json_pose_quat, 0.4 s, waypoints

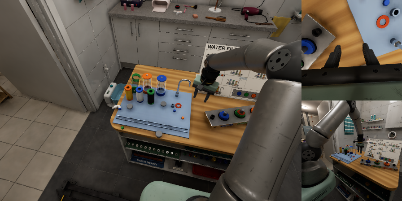R 578 21 110, 0 0 -100, 34 94 0, 48. Base. Camera 7 167 713, 63 14 -77, 22 -98 0
{"arm": {"position": [0.578, 0.021, 0.110], "rotation": [0.003, -0.173, -0.985, 0.000], "gripper": 0.048}, "base": [0.000, 0.000, 0.000]}

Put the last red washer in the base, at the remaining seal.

{"arm": {"position": [0.577, 0.109, 0.089], "rotation": [0.001, -0.232, -0.973, 0.000]}}
